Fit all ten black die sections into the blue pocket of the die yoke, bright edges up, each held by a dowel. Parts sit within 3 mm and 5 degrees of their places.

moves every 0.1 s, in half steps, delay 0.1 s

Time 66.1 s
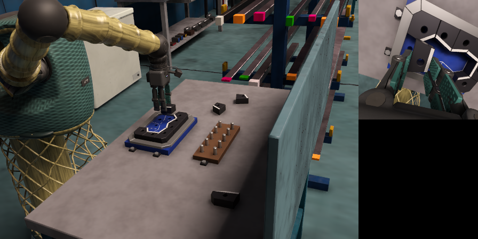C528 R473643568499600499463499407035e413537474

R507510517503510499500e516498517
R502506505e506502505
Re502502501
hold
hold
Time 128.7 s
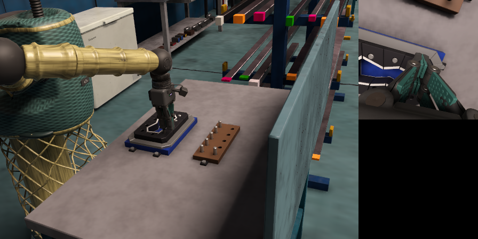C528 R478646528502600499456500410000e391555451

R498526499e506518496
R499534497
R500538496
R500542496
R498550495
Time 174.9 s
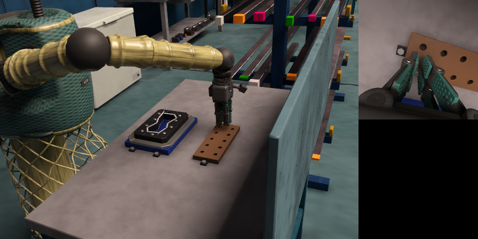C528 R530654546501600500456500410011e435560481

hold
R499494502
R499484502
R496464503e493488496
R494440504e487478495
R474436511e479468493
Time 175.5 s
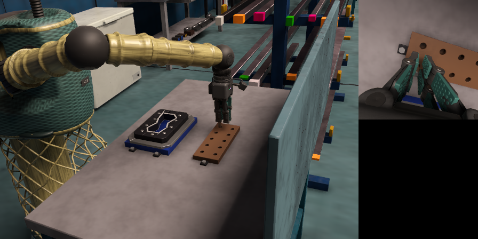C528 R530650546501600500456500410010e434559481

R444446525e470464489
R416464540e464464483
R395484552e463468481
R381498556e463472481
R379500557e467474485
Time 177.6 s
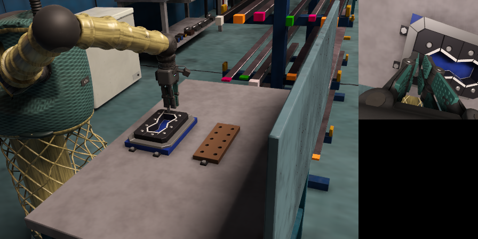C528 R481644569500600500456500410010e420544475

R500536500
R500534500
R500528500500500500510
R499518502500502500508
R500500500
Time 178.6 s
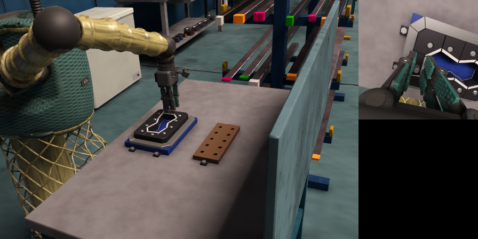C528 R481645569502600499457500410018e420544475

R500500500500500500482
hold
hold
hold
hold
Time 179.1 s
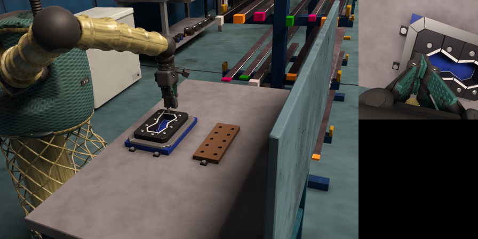C528 R481645569502600499457500410000e420544474

R499508502
R499516502
R502522501
R501526498
R501536498
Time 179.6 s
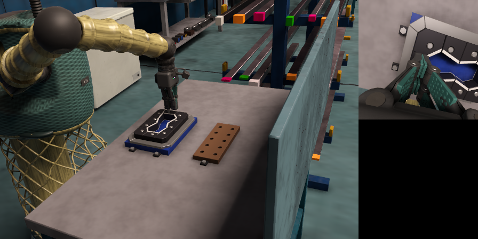C528 R481647569502600499457500410000e420545475

R502538496e512520499
R500540496e511522497
R500544496
R500548496
R500548496
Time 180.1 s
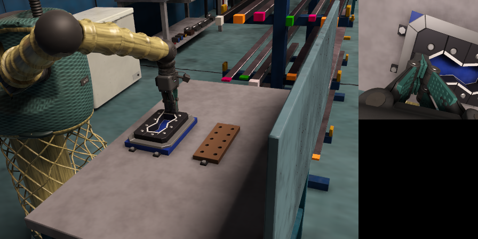C528 R481650569501600501456501410000e421547474

R500552496
R500552496
R500550496
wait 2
R501544494
R503534495
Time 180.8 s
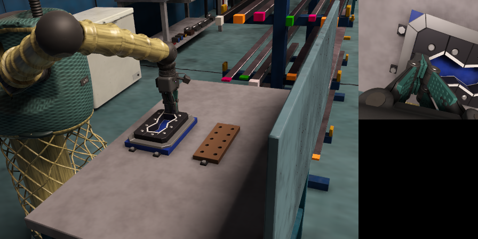C528 R481651569501600501457501410000e422547474

R506508492496502498500e502500501
R509480491496502498540e492490498
R511448492498500499540e483476498
R508420497500498500540e478468500
R508416497499500502540e478468500
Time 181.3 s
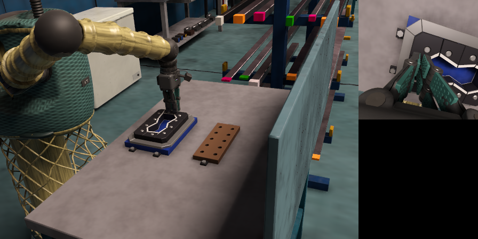C528 R483646567501600500456500410017e419545474

R511422497499500502529e479470501
R512428495e481474502
R508436497e483478502
R504458500e490486502
R503480499
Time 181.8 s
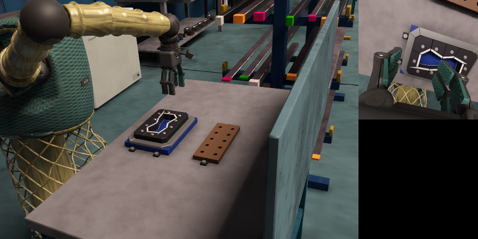C528 R485624567500600500456500410070e414538474

R503494499
hold
hold
hold
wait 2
R499502502
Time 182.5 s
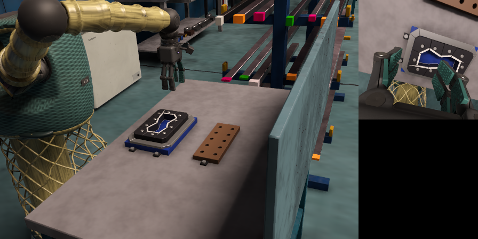C528 R485622566500600500456500410070e413536474

hold
hold
R500500500
hold
hold
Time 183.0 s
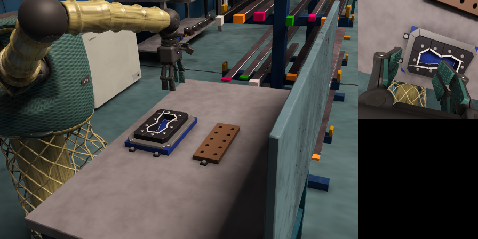C528 R485622566500600500456500410070e413537474

hold
hold
hold
hold
hold
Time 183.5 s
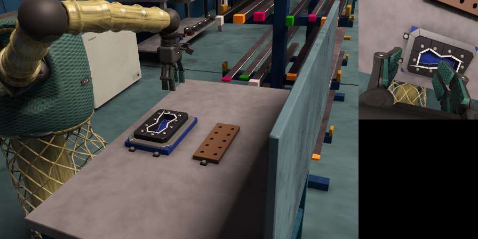C528 R485622566500600500456500410070e413537474

done
